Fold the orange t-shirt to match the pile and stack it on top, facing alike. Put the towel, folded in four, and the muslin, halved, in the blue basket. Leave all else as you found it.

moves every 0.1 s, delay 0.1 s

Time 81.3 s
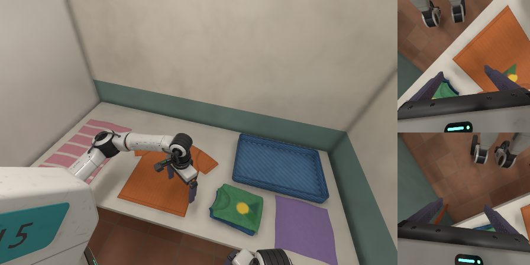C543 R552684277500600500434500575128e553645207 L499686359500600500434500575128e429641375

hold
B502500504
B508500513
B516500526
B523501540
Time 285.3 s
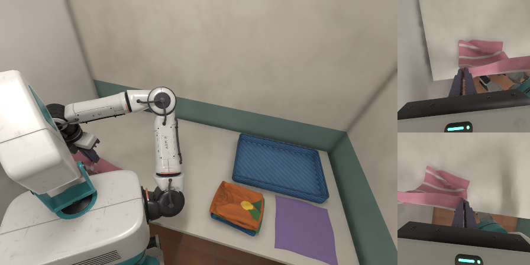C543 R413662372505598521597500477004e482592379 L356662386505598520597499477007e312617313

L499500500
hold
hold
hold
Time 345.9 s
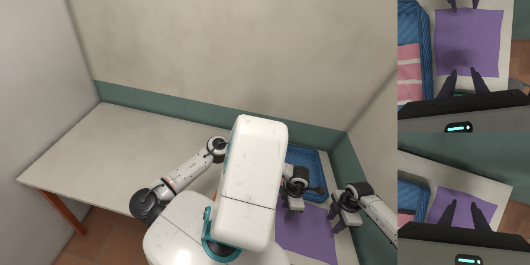C543 R662710336517598498488500401045e651630264 L616709348518598497488499401043e533640373

R500514497 L501514497500503500500
R500515498500501500500 L501515499
R500516498500502500500e503511500 L501516498500501500500
R501515498 L500515498500501500500
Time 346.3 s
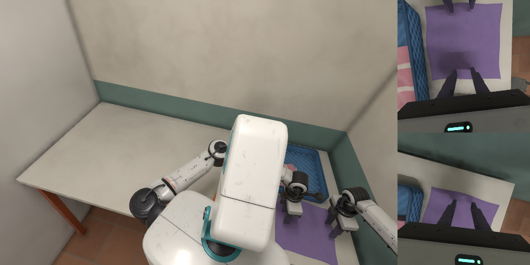C543 R662715335517598496485499401045e652631264 L616715347518598496485499401043e533643373

R500513499500501500500 L500513499500501500500
R500510499 L500510499500501500500
R500507500 L501507499
R500504500 L500504500
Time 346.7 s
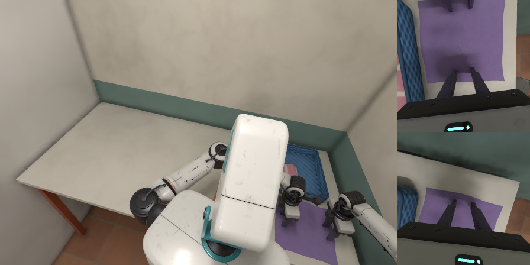C543 R662721334517598496483499401045e653635264 L616721346517598496483499401043e534646372

hold
hold
R500502499500501500493 L500502500500501501496
R500502499500502500490 L500502500500501501490
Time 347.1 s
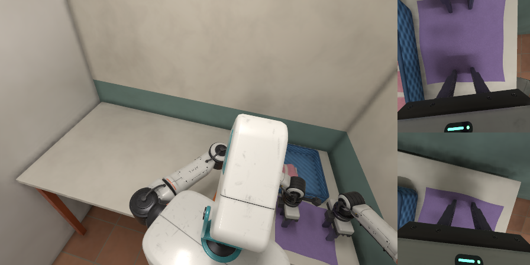C543 R662721334517598496483499401045e653635264 L617721346518598496483499401043e534646372

R500502500500502501490 L500502500500501500500
L500502500500502500490
R500502499499501500490
R500502499499501500490 L500502500500501500490
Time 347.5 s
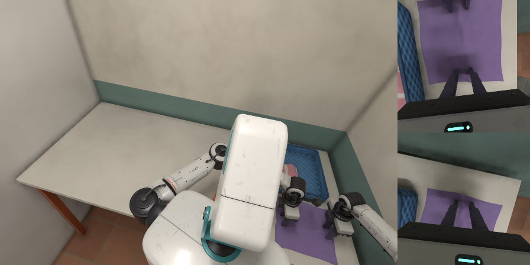C543 R662721334517599497481500402035e653635264 L617721346517598496481500402033e534646372

R500502499500501500490 L500502500500502500500
R500502499500502500490 L499502500500502500493
hold
R500502499499501500500 L499502500500501501492
